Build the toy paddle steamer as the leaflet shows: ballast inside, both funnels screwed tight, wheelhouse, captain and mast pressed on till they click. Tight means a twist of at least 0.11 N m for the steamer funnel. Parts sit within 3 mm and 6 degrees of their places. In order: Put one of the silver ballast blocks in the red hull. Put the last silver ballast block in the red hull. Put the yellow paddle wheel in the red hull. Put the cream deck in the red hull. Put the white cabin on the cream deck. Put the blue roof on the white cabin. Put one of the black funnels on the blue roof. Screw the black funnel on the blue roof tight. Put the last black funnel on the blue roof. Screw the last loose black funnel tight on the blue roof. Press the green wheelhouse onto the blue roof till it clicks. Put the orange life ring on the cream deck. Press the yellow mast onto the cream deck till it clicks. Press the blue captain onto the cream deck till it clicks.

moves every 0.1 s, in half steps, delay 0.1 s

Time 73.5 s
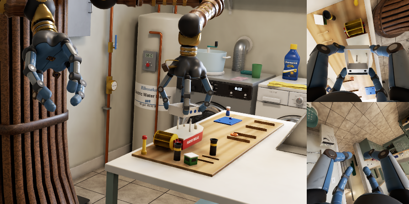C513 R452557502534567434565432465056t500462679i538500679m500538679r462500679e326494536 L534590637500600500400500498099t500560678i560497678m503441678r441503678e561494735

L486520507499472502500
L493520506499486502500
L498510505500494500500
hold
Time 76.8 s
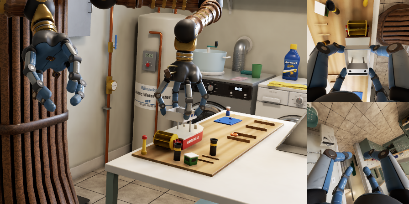C513 R452557503534567434565432465056t500462679i538500679m500538679r462500679e326494536 L532595639500600497402500479099t500560678i561497678m504441678r441502678e561499738

hold
hold
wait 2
L500498504
L500496504
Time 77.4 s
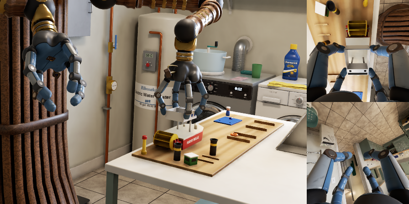C513 R452557502534567434565432465056t500462679i538500679m500538679r462500679e326494536 L532595639500600497402500479099t500560678i560497678m503441678r441502678e561499738

hold
hold
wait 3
L499498502499500502500
L499500502497500503500
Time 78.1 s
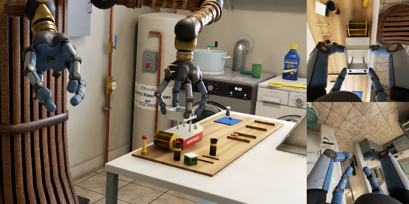C513 R452557502534567434565432465056t500462679i538500679m500538679r462500679e326494536 L532594639500600497402499479099t500560678i560497678m503441678r441502678e561499738

L500504504
L500506504
L500508504
L498510504
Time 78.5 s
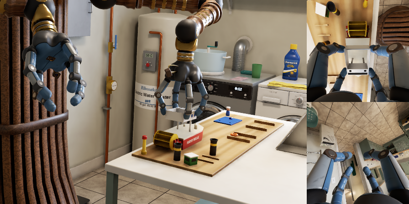C513 R452557502534567434565432465056t500462679i538500679m500538679r462500679e326494536 L532595639499600495402498479099t500560678i560497678m503441678r441502678e561501739

L498510504
L501510503
L501510503
L498510504
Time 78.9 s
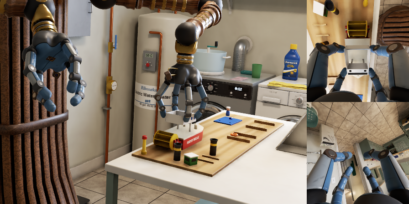C513 R452557502534567434565432465056t500462679i538500679m500538679r462500679e326494536 L532598639499600496402498479099t500560678i560497678m503441678r441502678e561502739

L498510504
L498510504
L500510504
L501508503
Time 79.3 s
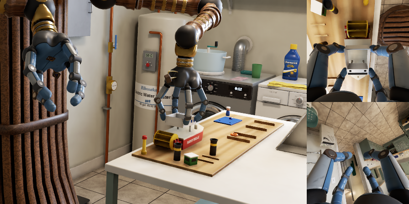C513 R452557502534567434565432465056t500462679i538500679m500538679r462500679e326494536 L532600639499600496402498479099t500560678i560497678m503441678r441502678e561504739

L501508503
L499510502e501500494
L498510504
L498508504
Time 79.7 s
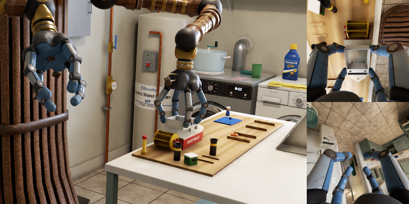C513 R452557502534567434565432465056t500462679i538500679m500538679r462500679e326494536 L532603639499600496402498479099t500560678i560497678m503441678r441502678e561505739

L500510504
L501510503
L499510502
L498510504
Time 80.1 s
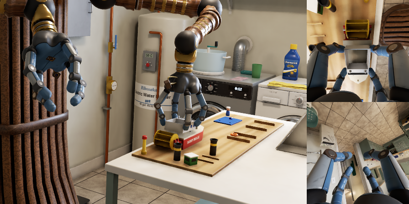C513 R452557502534567434565432465056t500462679i538500679m500538679r462500679e326494536 L532605639499600496402498479099t500560678i560497678m503441678r441502678e561506738

L499496502
L499492502
hold
hold
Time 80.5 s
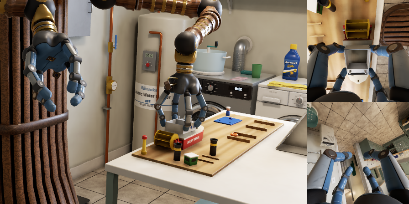C513 R452557502534567434565432465056t500462679i538500679m500538679r462500679e326494536 L532606639499600496402498479099t500560678i560497678m503441678r441502678e561507738

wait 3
L498500504
L498504504
L498506504
L500508504
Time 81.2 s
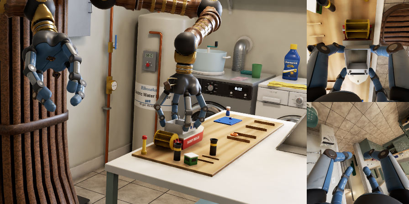C513 R452557502534567434565432465056t500462679i538500679m500538679r462500679e326494536 L532606639499600496402498479099t500560678i560497678m503441678r441502678e561507738

L501508503
L499508502
L498498504
hold
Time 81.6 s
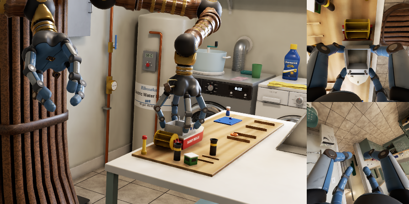C513 R452557502534567434565432465056t500462679i538500679m500538679r462500679e326494536 L532607639499600496402498479099t500560678i561497678m503441678r441502678e561508737

hold
hold
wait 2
L501488503
L499476502
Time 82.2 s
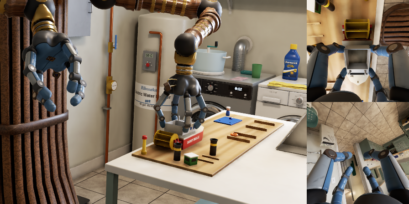C513 R452557502534567434565432465056t500462679i538500679m500538679r462500679e326494536 L532607639499600496402498479099t500560678i561497678m503441678r441502678e561508738

L499468502
L498470504
L498472504
L499472502e502480501
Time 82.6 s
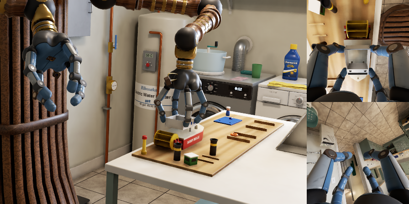C513 R452557502534567434565432465056t500462679i538500679m500538679r462500679e326494536 L532602639499600496402498479099t500560678i560497678m503441678r441502678e561505739

L499472502
L499474502
L499484502
hold
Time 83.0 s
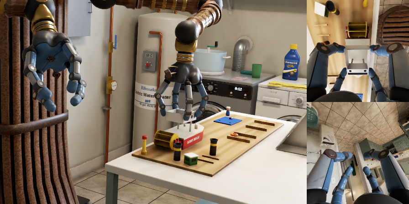C513 R452557502534567434565432465056t500462679i538500679m500538679r462500679e326494536 L532595639499600495402498479099t500560678i560497678m503441678r441502678e561501739

L500498504
hold
hold
hold
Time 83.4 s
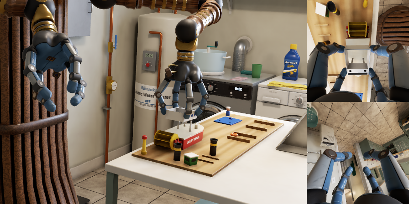C513 R452557502534567434565432465056t500462679i538500679m500538679r462500679e326494536 L532595639499600495402498479099t500560678i560497678m503441678r441502678e561501740

L499502502
L499506502
L499508502
L498510504
L498510504
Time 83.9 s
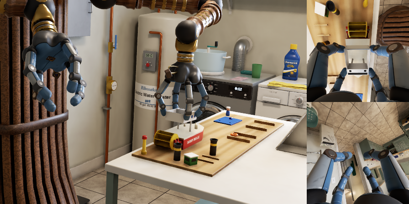C513 R452557502534567434565432465056t500462679i538500679m500538679r462500679e326494536 L532596639499600496402498479099t500560678i560497678m503441678r441502678e561502739

L499508502
L499508502
L499498502
hold
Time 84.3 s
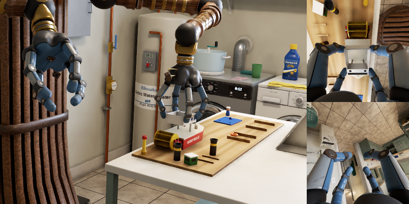C513 R452557502534567434565432465056t500462679i538500679m500538679r462500679e326494536 L532598639499600496402498479099t500560678i560497678m503441678r441502678e561503739

hold
L498498504
hold
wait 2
L499502502
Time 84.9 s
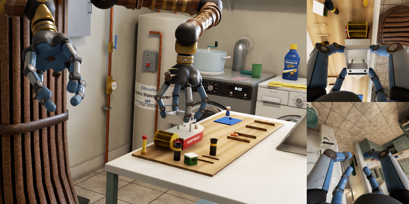C513 R452557502534567434565432465056t500462679i538500679m500538679r462500679e326494536 L532598639499600496402498479099t500560678i560497678m503441678r441502678e561503739

L499506502
L498508504
L498508504
L499510502
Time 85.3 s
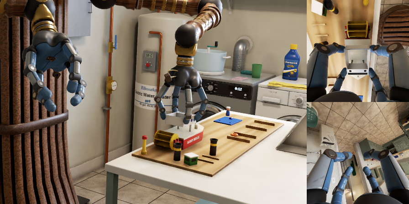C513 R452557502534567434565432465056t500462679i538500679m500538679r462500679e326494536 L532599639499600496402498479099t500560678i560497678m503441678r441502678e561504739

L499510502
L498508504
L498508504
L499510502
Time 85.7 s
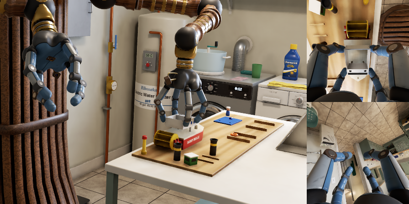C513 R452557502534567434565432465056t500462679i538500679m500538679r462500679e326494536 L532602639499600496402498479099t500560678i560497678m503441678r441502678e561506739

L499510502
L499508502
L499508502
L501508503
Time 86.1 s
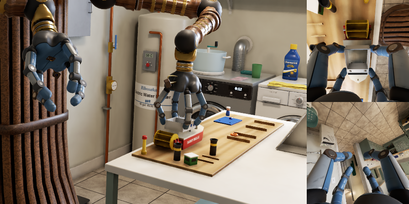C513 R452557502534567434565432465056t500462679i538500679m500538679r462500679e326494536 L532604639499600496402498479099t500560678i560497678m503441678r441502678e561507739

L500508504
L498510504
L498510504
L501508503
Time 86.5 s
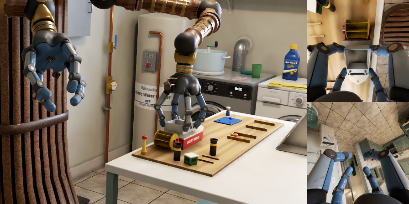C513 R452557502534567434565432465056t500462679i538500679m500538679r462500679e326494536 L532606639499600496402498479099t500560678i560497678m503441678r441502678e560509739

hold
hold
L499498502
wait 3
L498500504500500500500t501492498i487507497m493511498r511494498
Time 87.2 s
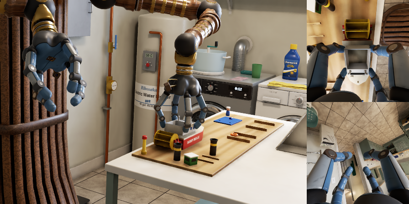C513 R452557502534567434565432465056t500462679i538500679m500538679r462500679e326494536 L532607639499600496402498479099t500560678i560497678m503441678r441502678e560509738

Lt500497499i495504499m496504499r504496499
L500500504497500501500t500501500i501500500m500499500r499500500
Lt500501500
L498500504t500502500i502501500m499498500r498499500
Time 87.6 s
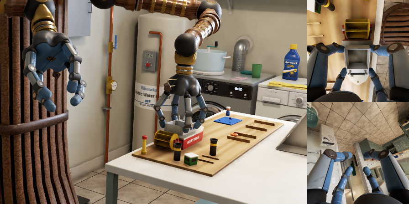C513 R452557502534567434565432465056t500462679i538500679m500538679r462500679e326494536 L532607639499600496402498479101t500561678i562496678m504440678r440503678e560509738

Lt500502500i502501500m498497500r497499500
Lt500505500i505502500m498494500r493498500
Lt500507500i507503500m497492501r491497501
Li505503500m497493501r494497501
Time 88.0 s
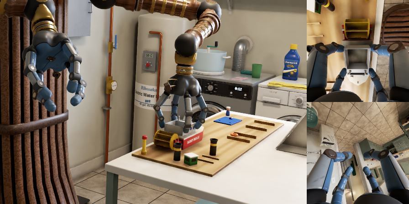C513 R452557502534567434565432465056t500462679i538500679m500538679r462500679e326494536 L532607639498600496402498479107t500564678i564496678m504437678r437503678e560510739

Lt500502501m498497501
Li500501500
Lm499500500
L499496502
hold
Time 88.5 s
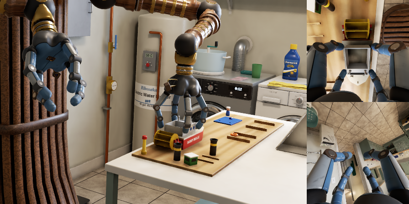C513 R452557502534567434565432465056t500462679i538500679m500538679r462500679e326494536 L532607639498600495402498479117t500569679i569499678m501431679r431500679e560510739

L499496502
L501486503
L500474504
L498462504
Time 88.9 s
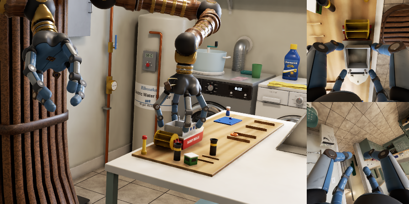C513 R452557502534567434565432465056t500462679i538500679m500538679r462500679e326494536 L532605639498600496402498479117t500568679i569499678m500431679r431500679e560509739

L499456502e503472499
L499460502
L499466502
L499478502
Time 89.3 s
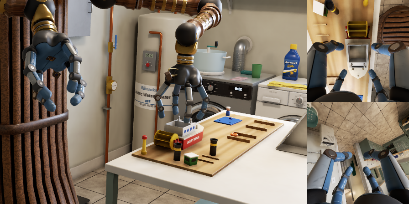C513 R452557502534567434565432465056t500462679i538500679m500538679r462500679e326494536 L532597639499600495402498479117t500568679i569499678m500431679r431500679e561504740

hold
hold
hold
Lt500502500i503501501m500498500r497500501
Lt500511502i515501501m500489502r479500502
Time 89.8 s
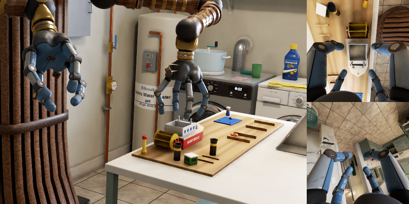C513 R452557502534567434565432465056t500462679i538500679m500538679r462500679e326494536 L532594639498600495402498479117t500568679i569499678m500431679r431500679e561502740

Lt500525503i543500499m500475503r459500499
Lt500530501i557500490m500466501r444500489
Lt500528498i558500479m500470498r445500478
Lt500517497i532500484r468500484
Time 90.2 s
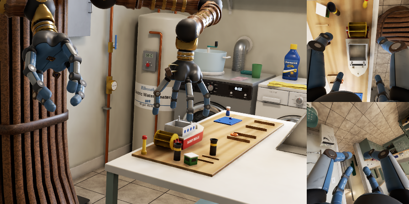C513 R452557502534567434565432465056t500462679i538500679m500538679r462500679e326494536 L532594639498600496402498479164t500592682i607500679m500408682r393500679e561502740

Lt500511498i516500489r484500489
Li509500493r492500495
Lt500502499r494500495
Lt500499500r495500496
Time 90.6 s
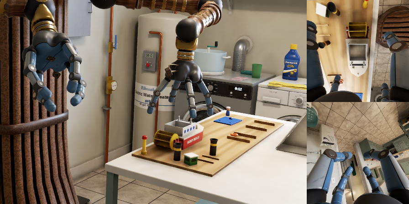C513 R452557502534567434565432465056t500462679i538500679m500538679r462500679e326494536 L532594639498600496402498479195t500611679i642500661m500391679r359500661e561502740

L504496511t500493500m500504500
L512488523500496500500t500488500m500510500
L524486539500492500500t500488500m500511500
L536494560500488500500t500491500m500510500e494488563
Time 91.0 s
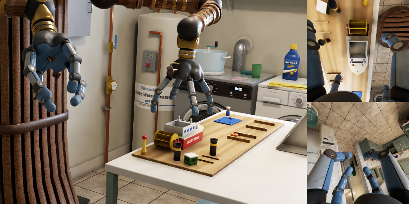C513 R452557502534567434565432465056t500462679i538500679m500538679r462500679e326494536 L534593641499600496403498477184t500601679i646500658m500398680r354500658e561502743

L549502577502482501500t500494500m500510500e489490578
L558506590502480501500t500495500m500510500e482496588
L566512598502478501500t500495500m500510500e476498597
L564518601503478499500t500494500m500510500e472500591
